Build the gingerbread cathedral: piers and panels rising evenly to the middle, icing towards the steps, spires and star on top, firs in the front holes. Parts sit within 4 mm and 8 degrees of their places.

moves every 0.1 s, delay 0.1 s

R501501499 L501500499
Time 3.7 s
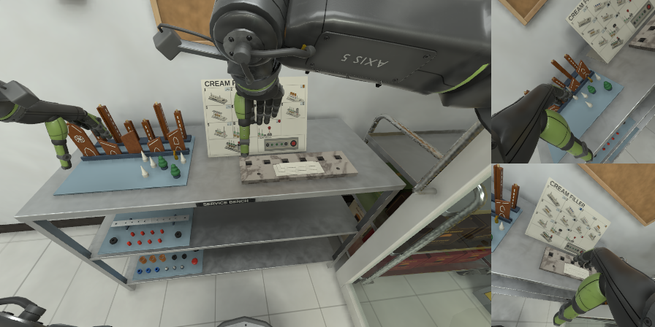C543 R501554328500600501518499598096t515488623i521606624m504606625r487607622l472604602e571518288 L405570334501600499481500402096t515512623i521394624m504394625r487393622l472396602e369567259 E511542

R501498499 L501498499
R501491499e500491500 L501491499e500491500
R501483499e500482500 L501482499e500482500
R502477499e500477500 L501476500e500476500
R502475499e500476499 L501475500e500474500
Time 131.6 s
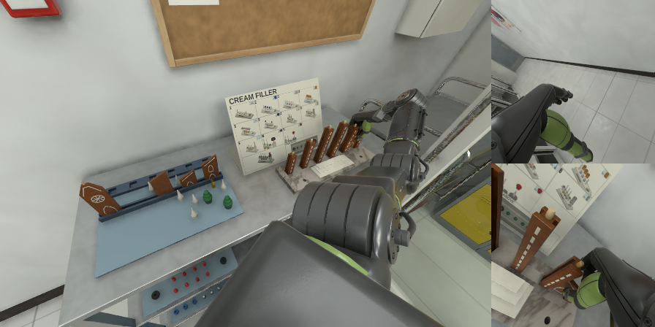C546 R611620403502600502455499590011t516528624i515565625m506544568r490540560l478540554e586584320 L377579170500600500599500490096t515512623i521394624m504394625r487393622l472396602e427587122 E448546

Rm500500505r500500502l500500503
Rr500500502
Rr500500502
Rr500500502l501500501
Rr500500502
Rm500500501r500500502
R500496500l500499501
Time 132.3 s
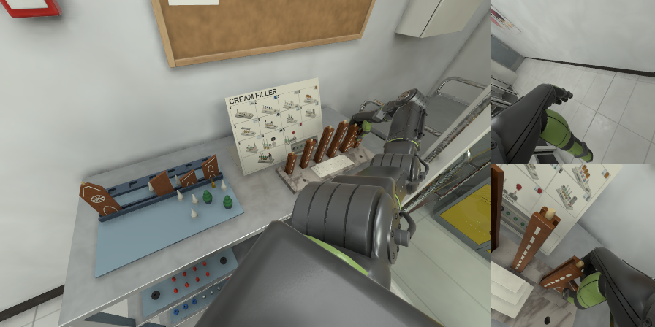C546 R611619403502600502456499590011t516528624i515566625m507543574r490540565l479540559e586584320 L377579170500600500599500490096t515512623i521394624m504394625r487393622l472396602e427587122 E448546

R500487500
R499475500e500492504
R499463500
R498455500500499499500
R496450500500498499500
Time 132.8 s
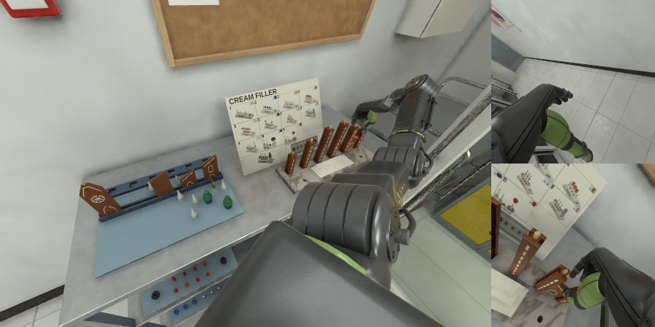C546 R611604403503600503455499589011t516528624i515566625m507543574r490540566l478539560e586578322 L377579170500600500599500490096t515512623i521394624m504394625r487393622l472396602e427587122 E448546

R490453499500496500500
R482458499499494500500
R472467499499490500500
R463477498500486500500
R460488497500484500500
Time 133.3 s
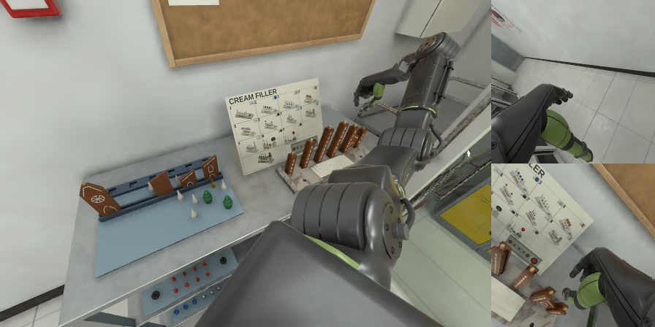C546 R600583402503600503442499581011t516528624i515566625m507543574r490540566l478539560e586570326 L377580170500600500599500490096t515512623i521394624m504394625r487393622l472396602e427587122 E448546

R460497497499483501500
R462502498499482501500
R466504497499482501500
R467505496500482501500
R467506495500482501500
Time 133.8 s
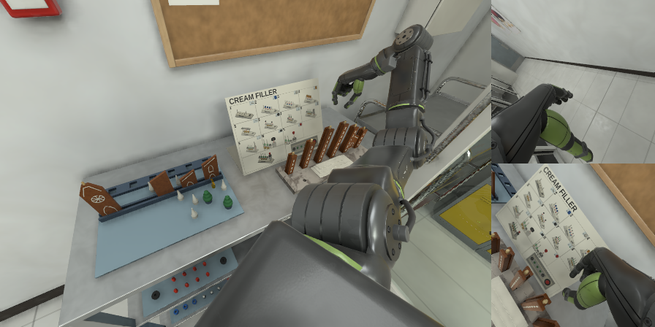C546 R580582401501600503418500558011t516528624i515566625m507543574r490540566l478539560e584571327 L377580170500600500599500490096t515512623i521394624m504394625r487393622l472396602e427587122 E448546

R468506494499482501500
R469505493499482501500
R469505491500481501500
R469504490500482501500e502496499
R469505489500482500500
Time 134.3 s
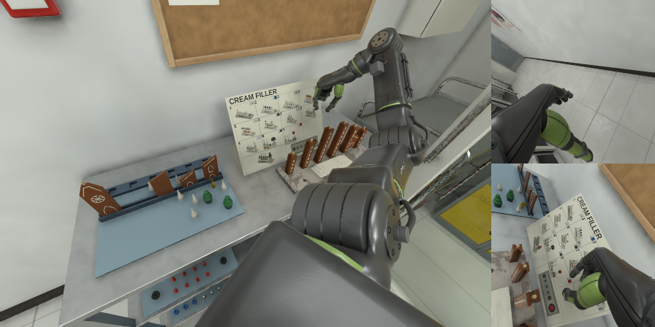C546 R563585396500600502404500526011t516528624i515566625m507543574r490540566l478539560e584571328 L377580170500600500599500490096t515512623i521394624m504394625r487393622l472396602e427587122 E448546

R470505489500482500500
R470505488499482501500
R470505487499482501500
R471505487499482500500
R471505486500482500500
